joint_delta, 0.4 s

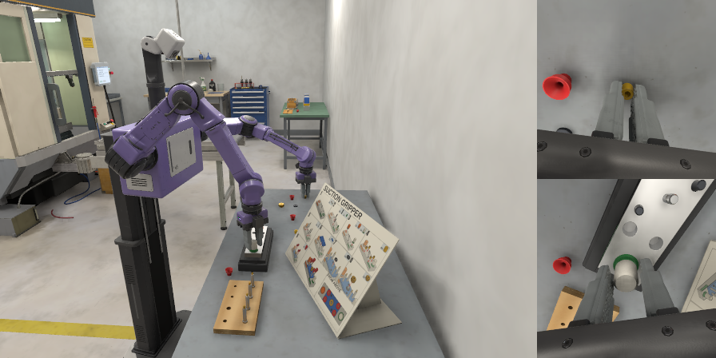R joints 138 -6 11 110 2 -31 67, 459 -158 86, 0 0 -100, 66 75 0, 32. L joints 82 64 75 75 -65 -80 -31, 527 467 19, 0 0 -100, 90 43 0, 13. Torso joints 820. Base. Camera 803 -1137 689, -26 90 -34, 96 27 -2

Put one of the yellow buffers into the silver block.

R525506503511506483504500 L519511500516507478512487 B500500500
